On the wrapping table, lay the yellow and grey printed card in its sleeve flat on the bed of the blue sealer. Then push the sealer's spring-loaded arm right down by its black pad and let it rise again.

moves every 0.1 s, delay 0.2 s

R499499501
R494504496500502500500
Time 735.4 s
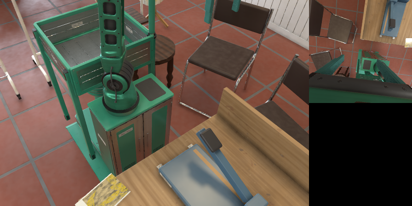C547 R554626473500600500420500441128e456587481

R486511486500506500500
R478516477500509500500
R473521470500512500500
R469524467499513500500
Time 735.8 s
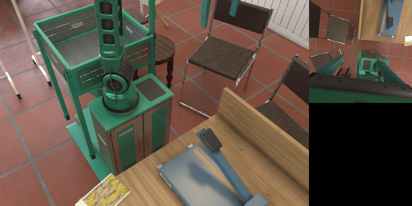C547 R550629469500600500416500445128e452587481

R469524466499513500500
R469524467500513500500
R469524467500514500500
R470524467499513500500
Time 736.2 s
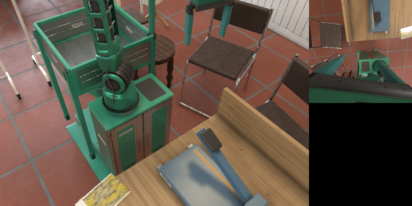C547 R538640454500600500407500463128e440587485

R470524467499513500500
R469524466499513500500
R469523467499513500500
R469524467499513501500
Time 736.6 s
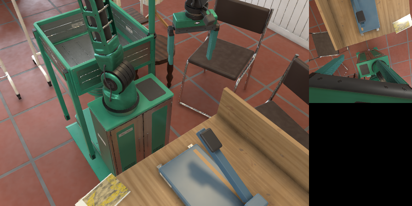C547 R524651439501600501402501482128e433589490

R470524467499513501500
R469524466499514500500
R469524467499513500500
R470524467499513501500
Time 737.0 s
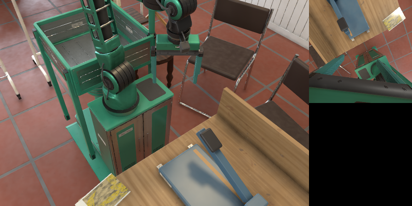C547 R509664422501600501400501505128e433589496

R470524466499513501500
R470523466499513500500
R469524466499513500500
R469525465499513501500
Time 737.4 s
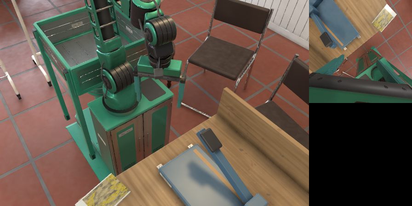C547 R498673409500600501402500522128e437589495

R470524466499514501500
R470524466499514500500
R470524466499513500500
R470524466499513500500
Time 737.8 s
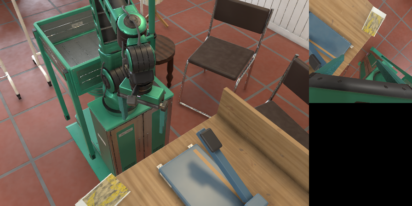C547 R484685393500600501409500542128e443587489

R469525465499513501500
R469524467499513501500
R469524466499513500500
R470525466499510500500
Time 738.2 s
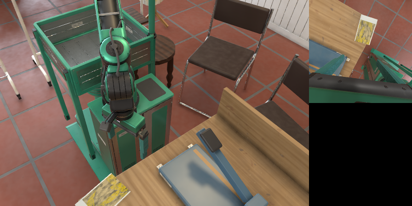C547 R469697376500600501421500561128e452587473

R471527467
R475532473
R480539479
R489538489
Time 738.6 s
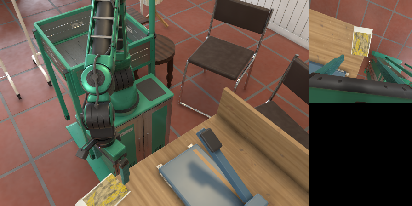C547 R458708363500600500427500568128e457589459

R496529497
R500518501
R500512501
R499506501
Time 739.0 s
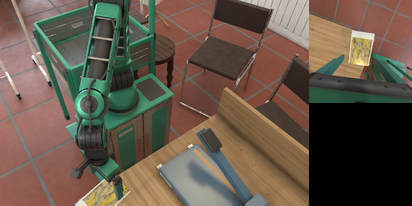C547 R454724359500600500427500568128e461593445

R499502501
hold
R500500501
hold
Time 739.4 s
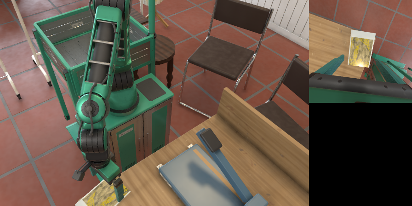C547 R454726359500600500427500568128e462593444

hold
hold
hold
R499498501
R498498501
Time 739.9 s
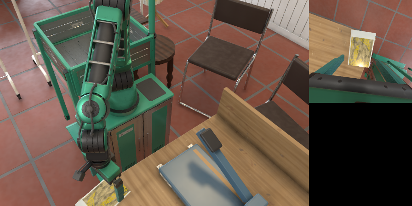C547 R454726359500600500427500568128e462593444

R498498502
hold
hold
R499501500
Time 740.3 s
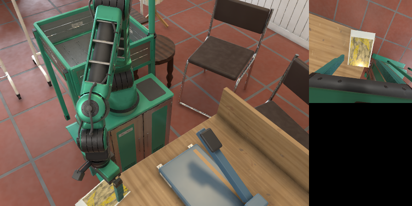C547 R454726359500600500427500568128e462593444

R499511498
R498521496
R498523498
R498518500
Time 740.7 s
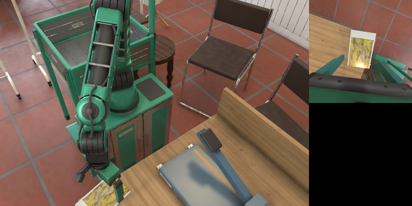C547 R454731358500600500427500568128e463595440

R499513501
R500509501
R500506501
R499503501
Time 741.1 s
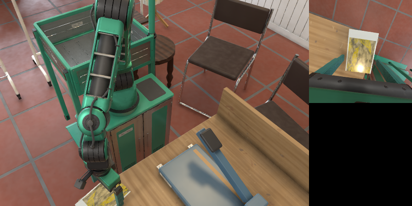C547 R454738358500600500427500568128e464596435

R499501501
hold
hold
R499500501500500500477
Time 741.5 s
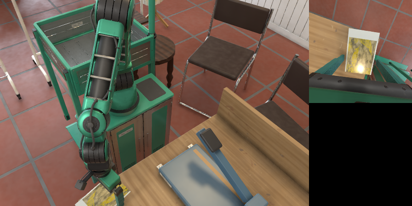C547 R454739358500600500427501568128e464597435

R499499501
hold
hold
R499499501
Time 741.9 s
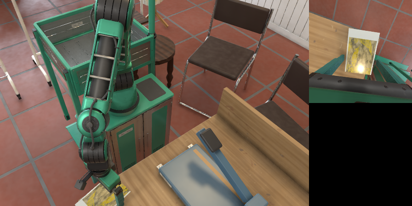C547 R454739358501600499426501568117e464597435

hold
R499499501501500501500
R499499501501500501494
hold
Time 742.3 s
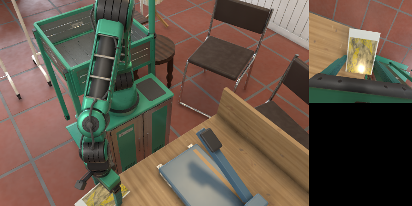C547 R454738358500600500427500568109e464597435

R499500501500500500500
hold
hold
R499494501
